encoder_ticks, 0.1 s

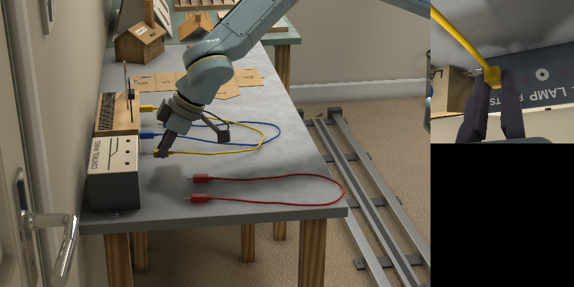R joints 2 61 23 70 -58 34 35, 788 111 58, 49 1 -87, -1 100 0, 13. Torso joints 495. Camera 788 1382 651, -7 -91 -42, -100 9 -2
2065,2745,2304,2843,1391,2429,2449,13,495

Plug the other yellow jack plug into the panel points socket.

2061,2761,2302,2824,1392,2430,2444,0,494
